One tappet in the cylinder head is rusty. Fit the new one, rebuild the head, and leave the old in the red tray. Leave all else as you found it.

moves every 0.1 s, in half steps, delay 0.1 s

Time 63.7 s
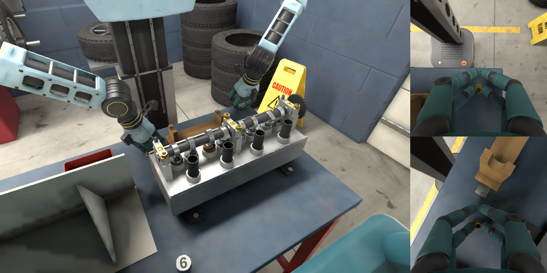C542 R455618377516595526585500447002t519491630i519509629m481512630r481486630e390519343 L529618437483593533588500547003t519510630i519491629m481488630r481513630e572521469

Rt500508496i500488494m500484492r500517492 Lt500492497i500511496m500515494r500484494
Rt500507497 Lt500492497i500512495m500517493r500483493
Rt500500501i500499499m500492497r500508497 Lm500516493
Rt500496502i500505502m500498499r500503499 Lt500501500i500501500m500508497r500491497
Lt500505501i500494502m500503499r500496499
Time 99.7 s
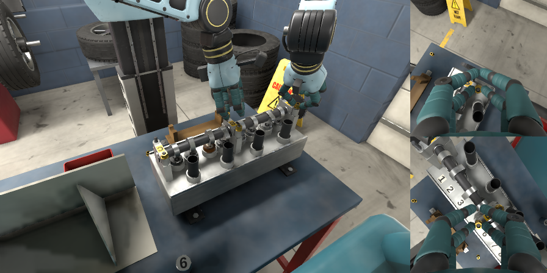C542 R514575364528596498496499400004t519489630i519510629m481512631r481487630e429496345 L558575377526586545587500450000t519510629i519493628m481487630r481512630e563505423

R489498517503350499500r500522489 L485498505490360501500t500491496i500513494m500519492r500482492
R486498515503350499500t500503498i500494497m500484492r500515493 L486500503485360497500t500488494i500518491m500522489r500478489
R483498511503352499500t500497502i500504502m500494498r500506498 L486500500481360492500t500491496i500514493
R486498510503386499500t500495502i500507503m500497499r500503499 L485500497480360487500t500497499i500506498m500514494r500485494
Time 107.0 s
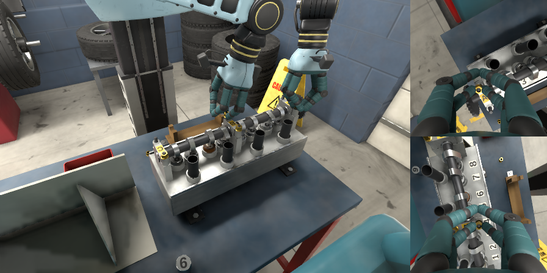C542 R506575362473596490464500593000t519493629i519505628m481512630r481489631e449500357 L557576370503596472401500490000t519507629i519495628m481488630r481512631e575499456

R509498489500350500500t500496502i500505502m500497499r500503499 L511496509497358498500m500503499e494498455
R512498493500350500500 L508496513494358494500t500499499i500501499m500507497r500492496e490500443
R512498496498350499500t500501499i500498499m500492497r500508497 L504496512492360487500t500493497i500509495m500514494r500485493e487502436
R513498499498352499500t500507497i500490496m500485494r500514494 L500496514490360482500t500491497i500512494m500516493r500483492e482506426
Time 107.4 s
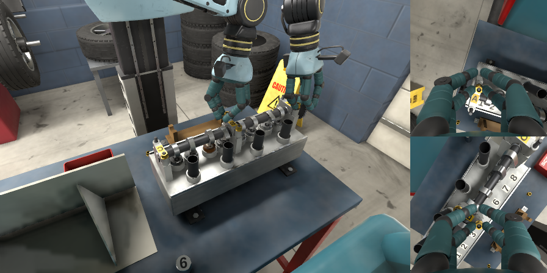C542 R509575360490596473406500535003t519490630i519508629m481514631r481488631e446496355 L559576372524595481438500422001t519509629i519492629m481488630r481513631e574498450

R512498503498352499500t500509496i500488494m500483492r500517492 L496494514492360476500t500494498m500516493e473508410
R513498506500352500500t500506497i500491495m500484493r500516492 L493494514497358472500t500499500i500503499m500510496r500489496e464514402
R511498509500350500500t500498500i500502500m500495498r500506497 L490494512503358473500t500504501i500495502m500502499r500497499e457516398
R510498511500350500500t500496501i500505501m500497499r500503498 L489496510506360476500
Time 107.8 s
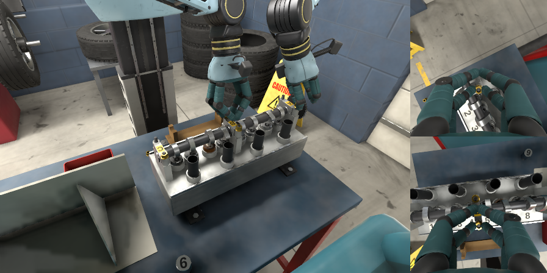C542 R512575360513596474411500454000t519493629i519505628m481512630r481488631e439493351 L560575375542591506512501401000t519507629i519494628m481488630r481512630e571499438

R507498514501350498500r500503499 L487496508508360484500i500497501m500504499r500496499
R503498517501350498500t500501500i500499500m500493497r500508497 L487496508507360490500t500496499i500505498m500511496r500489496
R501498517501350498500t500507498i500491496m500486494r500515494 L486498507504360498500t500491496i500513494m500518492r500484492
R498496518501350498500t500509497i500488495m500484493r500518492 L487498506503360499500t500492497i500512495
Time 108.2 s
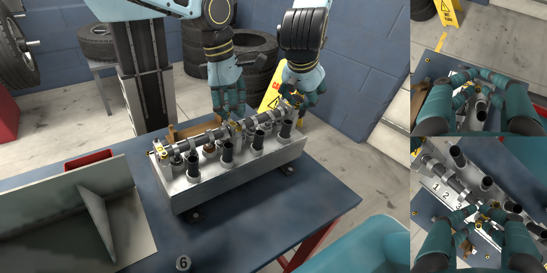C542 R514575363528596493476500403001t519491629i519507629m481513630r481487631e431493346 L559575377531586540579500439000t519508629i519493628m481487631r481512630e564503425

R493496517501350498500t500506497m500484493r500517492 L487498506497360501500t500495498i500508496m500516493r500485493
R492494516503350499500t500501499i500497499m500490496r500511495 L486498503493360500500t500503501i500497501m500506498r500495498
R487496516503350499500t500496501i500505502m500497499r500503499 L486498503485360497500t500504501i500495502m500503499r500497499
R484498513503352499500 L486498500481360492500t500504501i500495502
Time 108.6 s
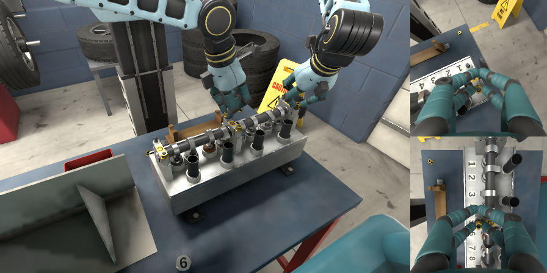C542 R513575366523596516557500418000t519492629i519505628m481512630r481488631e428499344 L556575378494587549599500513000t519508629i519494628m481488630r481513630e564507424

R486496510503384499500i500503501r500505499 L487498498479360489500t500499500i500501500m500507497r500492497
R490490508501428498500t500504499i500495498m500489496r500512496 L486498496481362485500t500494498i500509496m500514494r500485494e539494590
R495484504t500509497i500487494m500483493r500518492 L488494497486390488500t500492496i500512494m500516492r500483492e529488572
R496478502r500517492 L491488499493434493500t500493497i500510495m500516493
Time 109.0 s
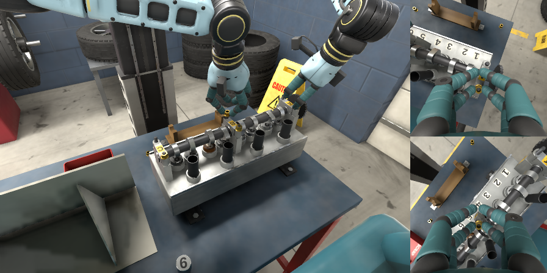C542 R511574368510596528594500465000t519492629i519506628m481513631r481488631e431504345 L553575376471593524561499579000t519507629i519494628m481488630r481512630e570508437

R496474499t500505498i500492496m500485493r500515493 L493482500t500499500i500502499m500510496r500490496
R496470499t500497501i500503501m500495498r500506498 L496478499498492499500t500504502i500495502m500503499r500497499
R497476501t500496501i500505502m500497499r500503499 L497472501
Rt500496501 L497470501r500496499
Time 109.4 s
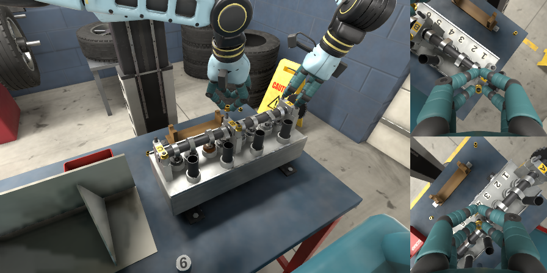C542 R511570368510596528594500467000t519492629i519506628m481513631r481488631e431503345 L553572376469594515544500590000t519509629i519493628m481487630r481513631e572506443

Rt500501499i500499499m500492497r500508496 L498476503t500496499i500505498m500511496r500489496
Rt500506497i500491495m500486493r500514493 L496484502t500491496i500513494m500517492r500483492
Rt500508496i500488494m500483492r500517492 L497492501
Lt500495497i500508496m500515493r500485493
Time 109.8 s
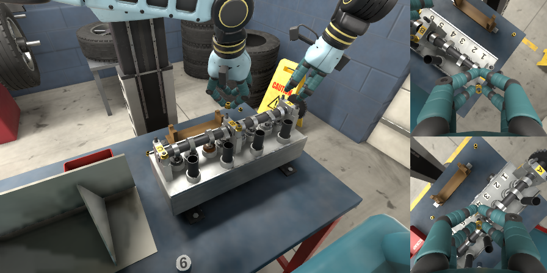C542 R511568368510596528594500467000t519492628i519505627m481513630r481489630e431502345 L553569376469594515544500590000t519507629i519495628m481488630r481512630e573505444

Rt500501500i500498499m500490496r500510496 Lt500503501i500497501m500505498r500495498
Rt500496502i500505502m500497499r500503499 Lt500504501i500495502m500503499r500497499
Li500495502m500503499
Lt500499499i500501499m500508497r500492497
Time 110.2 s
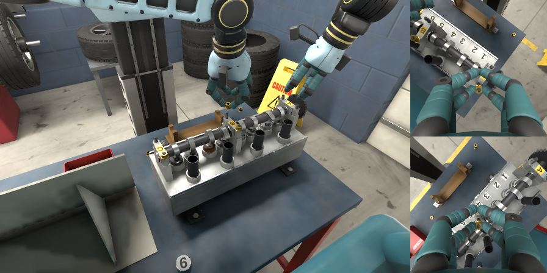C542 R511569368510596528594500467000t519491629i519507628m481513630r481488631e431502345 L553569376469594515544500590001t519510629i519492629m481487630r481513631e573505443

Rt500503499i500496498m500490496r500510496 Lt500493498i500509496m500514494r500485494
Rt500509496i500488494m500483492r500517492 Lt500492497i500512495m500516493r500483493
Lm500516493
Ri500491497m500484493 Lt500502501i500499501m500506498r500494498
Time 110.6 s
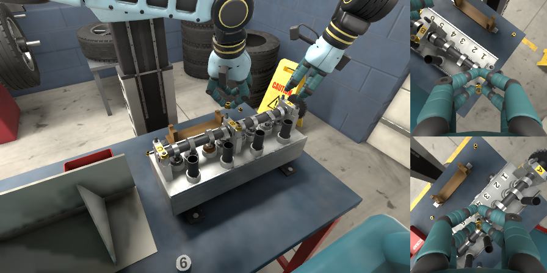C542 R511569368510596528594500467000t519493628i519505627m481512630r481488630e431502345 L553569376469594515544500590000t519507628i519495628m481488630r481512630e573505443

Rt500498501i500502501m500494498r500506497 Lt500504502i500495502m500503499r500497499
Rt500496502i500505502m500497499r500503499 Lt500504501r500497499
R489498502500502500500i500505502 L496498507t500499499i500500499m500508497r500493497
R467500507500510500500t500501500i500501500m500493498r500507498 L488494526500506500500t500494497i500509496m500514494r500486494
R436508513500522500500t500506497i500492496m500486494r500514494 L478490552502512501500t500491496i500512494m500517492r500483492
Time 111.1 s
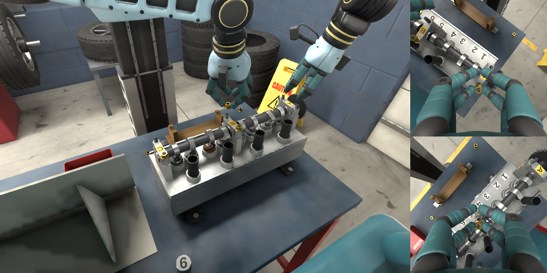C542 R511569368510596528594500467002t519490630i519508629m481513630r481487631e430502345 L553569376469594515544500590002t519510630i519491629m481487631r481513631e573505444

R406528520499534502500t500508496i500488494m500483492r500517492e417488470 L466492585502522501500
R385550525499542502500m500484493e405494474 L458506608501528503500t500498499i500504498m500511495r500489495
R376572529500548500500t500501500i500496499m500489496r500512495e400500477 L455536619502534504500t500504502i500495502m500503499r500497499
R372588531502552501500t500496502i500505502m500497499r500503499e400516485 L456570617504538505500e503512550
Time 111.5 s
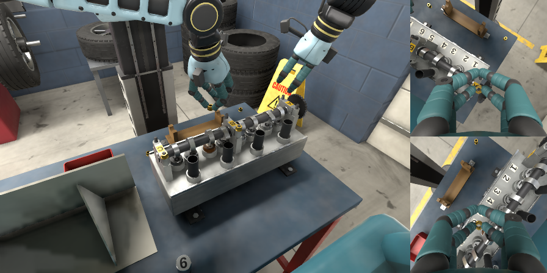C542 R499572370514596525588499452000t519493628i519505627m481512630r481488630e419500341 L549568387470594518553500585000t519507628i519495628m481488630r481512630e575504452

R372596531502552501500 L460598605505540503500m500503499e500526543
R372600531502552501500 L464616596505538503500t500497499i500504498m500510496r500490496
R372600531502554501500t500503498i500496498m500490496r500511496 L465622590503538502500t500492496i500512494m500516492r500483492
R373598534502554501500t500508496i500488494m500483492r500517492 L465624590503538502500t500492496
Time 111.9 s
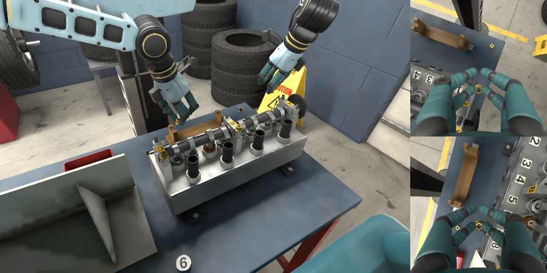C542 R479588375521596519570499429003t519490630i519509629m481513631r481488631e402503339 L543582405473593526569500572002t519510630i519491629m481487630r481513631e575507461

R374596532502554501500t500508496 L466622588503538502500i500509496m500516493
R381596532499550502500t500506498i500491496e398576536 L467620583503534502500t500502501i500498501m500506498r500494498
R399592527499542502500t500498501i500502501m500494498r500506498e405576543 L474610569502528501500t500504502i500494502m500502500r500497499
R420586519499532502500t500496502i500505502m500497499r500503499e420572546 L479596553502522501500m500503499
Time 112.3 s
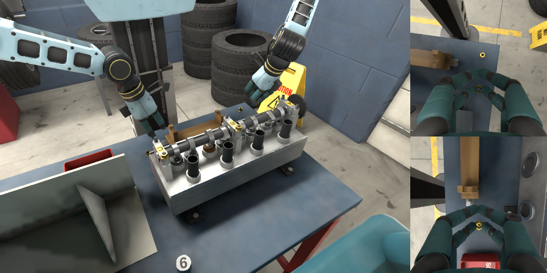C542 R459604379525596513546500411000t519493628i519505627m481512630r481489630e386513342 L537603419478592533583500556000t519507628i519495628m481488630r481512630e574514463

R449570512499520502500i500505502e449558538 L488576533t500500499i500499500m500507498r500493498
R472554506t500500501i500500501m500493497r500507497 L493556517t500494497i500508496m500514494r500486494
R488534504t500506498i500492497m500486495r500514494 L497532508t500492496i500512494m500517492r500483492
R494516501498502499500t500508496i500488494m500483492r500517492 L499514502498502499500i500511496
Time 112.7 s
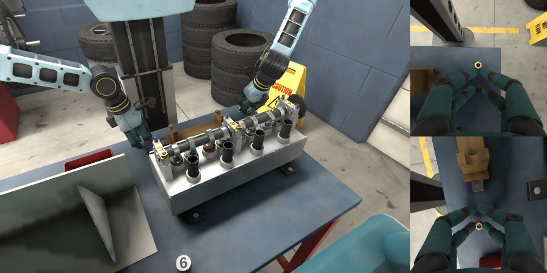C542 R449615382526596510533501405003t519490630i519509629m481513630r481488631e376524349 L535616426481591536588500548002t519509629i519491629m481487631r481513631e573519460

Rt500507497m500483493 Lt500499500i500504499m500511495r500489495
R499500502t500502499i500497498m500489495r500511495 Lt500504502i500495502m500503499r500497499
Rt500496501i500505502m500497499r500503499 Lt500504502i500495502
Rt500496501i500505502 Lm500503499
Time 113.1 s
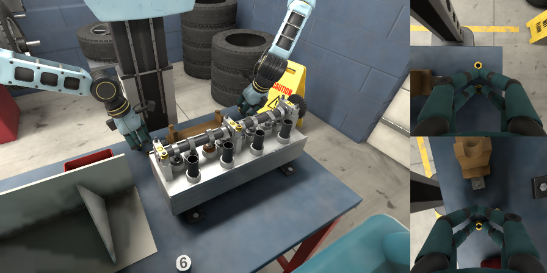C542 R448619382527596509531500405000t519493629i519505627m481512630r481488630e375525349 L535618426481592536588500547000t519508629i519494628m481488630r481512630e573520460

Lt500497498i500504498m500510496r500490496
Rt500503499i500496498m500489496r500510496 Lt500492496i500512494m500516493r500484493
R503500502t500508497i500488495m500483493r500516493 Lt500492497r500483493
Rt500509497i500488495 Li500509496r500484493
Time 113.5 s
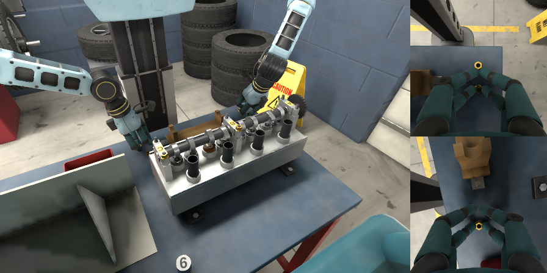C542 R448618382526596509531500405003t519490629i519508629m481513630r481488630e375525349 L535618426481592536588500547000t519507628i519494627m481488630r481512630e573520460

Rt500506498m500484493 Lt500502501i500498501m500506498r500494498
Rt500498501i500502501m500494498r500507498 Lt500504501i500495502m500503499r500497499
R500500500t500496501i500505502m500497499r500503499 Lt500504501i500495502
Rt500496501m500497499 Lt500500501i500500501m500506498r500493498
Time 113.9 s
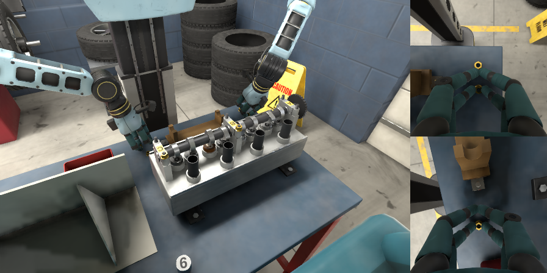C542 R449618382526596509531500405000t519493629i519505628m481512630r481488630e376525349 L535618426481592536588500547000t519509629i519493628m481488630r481513630e573520460

Rt500500499i500500499m500493498r500507498 Lt500494498i500508497m500513495r500487495
Rt500506497i500492496m500486494r500514494 Lt500492496i500512494m500516493r500483493
Rt500508496i500488494m500483492r500517492 Lt500493497
L499502502t500498499i500504498m500512495r500488495
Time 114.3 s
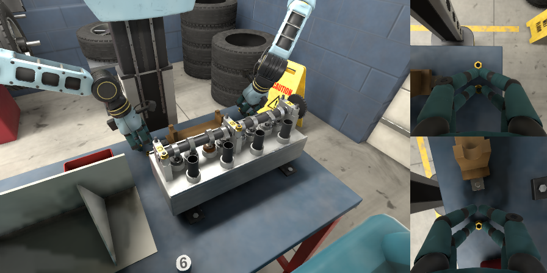C542 R449618382526596509531500405000t519491629i519506628m481513631r481488631e376525349 L535618426481592535588500547000t519507628i519495628m481488630r481512630e573520460

Rt500502500i500496499m500488495r500513495 Lt500504502i500495502m500503499r500497499
Rt500498501i500502501m500494497r500506497 Li500494502
Rt500496502i500505502m500497499r500504499 Lt500505502i500493502m500501500r500499500
Rt500492502i500510503m500502500r500498500 Lt500507501i500491502m500497500r500503500
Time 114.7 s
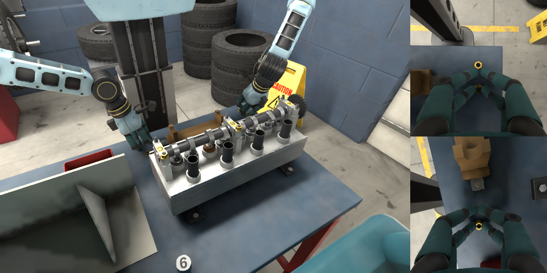C542 R449618382526596509531500405000t519491629i519506628m481513630r481488630e376525349 L535618426481592535588500547003t519510630i519491629m481488630r481513630e573520460

Rt500490502i500513503m500506501r500493501 Lt500509501i500490502m500493501r500506501
Rt500491501i500511502m500506500r500492500 Lm500493501r500507501
Rt500495501m500506501r500492501 Lm500493502r500507502
Rt500499500m500505500r500494500 Lm500493502r500508502
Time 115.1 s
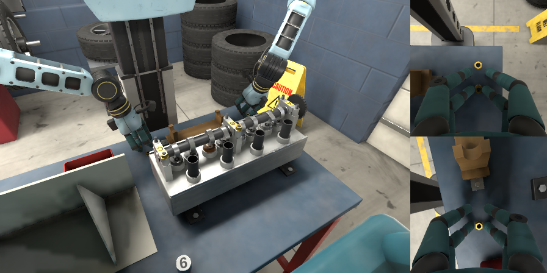C542 R449618382526596509531500405019t519482631i519517631m481517631r481484631e376525349 L535618426481592535588500547020t519518631i519482631m481485630r481515630e573520460

Rr500495500 Lm500492502r500508502
Rm500503500 Lm500492502r500508502
Rm500502501r500498501 Lm500492502r500508502
hold
Lm500493502
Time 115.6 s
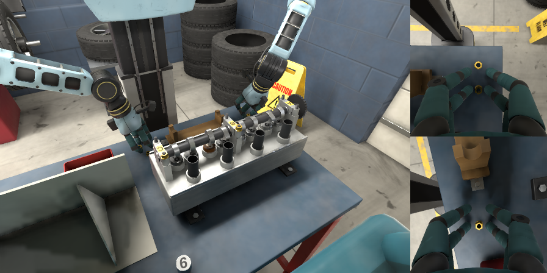C542 R449618382526596509531500405023t519481631i519520631m481521631r481478631e376525349 L535618426482592535588500547023t519520631i519480631m481481631r481519631e573520460

Rr500500501
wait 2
R502474497500512500500t500501499i500497499m500497499r500503499 L498476496500510500500t500498499i500503499m500501500r500499500
R505448492500530500500t500505498i500492497m500491497r500509497 L495450489500526500500t500494498i500509497m500507498r500492498
R510430485500560500500t500509497i500485495m500484495r500515495 L489432473500558500500t500491497i500515495m500516495r500484495e503480466
R513428477500590500500t500510497i500484494m500483494r500517494 L482430462500588500500t500490496i500516494m500517493r500482493e498484437
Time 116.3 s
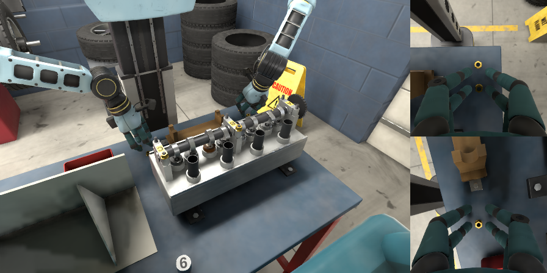C542 R449617381526596508529500404021t519481630i519519631m481520631r481480631e374524349 L535617426482592536590500544021t519519631i519482631m481480631r481521631e573519460

R517432470500612500500t500496502i500505502m500505502r500496502 L478438450498612499500t500504502i500494503m500496502r500504502e492488414
R519434464498626499500t500493503 L477444444498624499500i500489504e487488407
R521438464498632499500m500511504 L476448441498628499500r500511504
R521438464498634499500i500506502 L477450444498630499500
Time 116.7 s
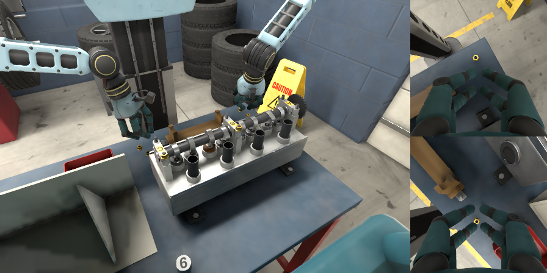C542 R452604376526596493471501404012t519484630i519512629m481513630r481487630e372525351 L532605418504592538599500488012t519515630i519488630m481487630r481513630e572517449

R523438465498634499500 L476450446497630501500
R523438465496634499500e570534488 L477450447499630502500
R526438464497634501500r500499500 L477450447499630502500m500499500
R524438463497634501500e585518484 L479452445499632502500e489456459
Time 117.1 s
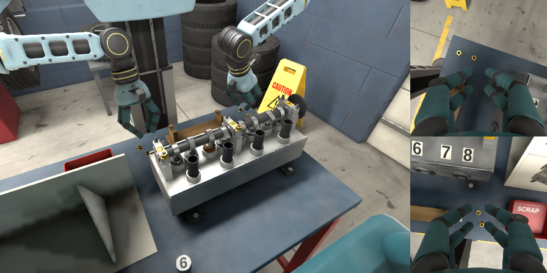C542 R455594370514596477414501449020t519482631i519518631m481518631r481482631e379530350 L529597408528593524566500425020t519518631i519482631m481482631r481518631e569514437

R525438462497634501500e590486473 L480452446499632502500e495450471
R525438462497634501500e591450459 L480452446499632502500e499444487
R525438462497632501500e587418454 L482452447501630503500e505444503
R525436462499632502500e578400458 L482450447501630503500e512444518
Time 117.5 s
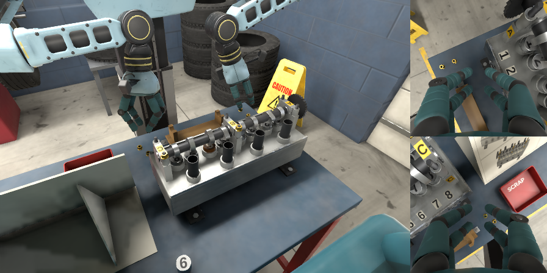C542 R458586364497596473401500513020t519482631i519518631m481518631r481482631e392530346 L526590400536593502506500400020t519518631i519482631m481482631r481518631e568506431

R525438459499634502500e564396468 L482450447501630503500e514442533
R524440456499634502500e550406478 L483450446502632501500
R526448453499634502500e535430487 L483452446502632501500
R527458448500632500500e523458494 L482452443502632501500
